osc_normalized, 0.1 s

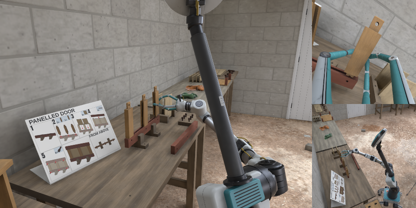R 1018 -216 1008, 80 60 -1, 60 -80 -2, 35, tips 0 -39 198, 10 14 196, -4 15 195. Base. Camera -296 533 1439, 84 -47 -28, -49 -87 0

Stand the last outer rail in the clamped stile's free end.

[0.002, 0.004, -0.030, -0.005, 0.008, 0.004, 0.77, 0.000, 0.000, 0.000, 0.000, 0.000, 0.000, 0.000, 0.000, 0.000, 0.000, 0.000, 0.000]
